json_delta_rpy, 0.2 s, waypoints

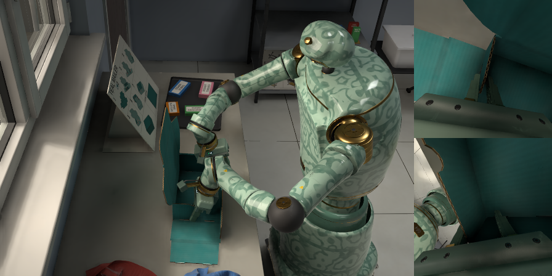R 458 3 751, -36 2 -93, 92 -15 -36, 51. L 570 196 737, 30 -2 -95, -5 -100 0, 16. Base. Camera 689 1274 1941, -11 -77 -63, -99 11 4

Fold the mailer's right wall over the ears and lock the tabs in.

{"right": {"position": {"x": -4.5, "y": 1.8, "z": -1.8}, "rotation": {"roll": 0.2, "pitch": 2.8, "yaw": -0.5}, "grip": 0.50}, "left": {"position": {"x": -2.3, "y": 0.3, "z": 11.4}, "rotation": {"roll": 0.0, "pitch": 0.3, "yaw": -0.1}}, "base": {"forward": 0.1, "left": 0.1, "turn_left": 0.0}}
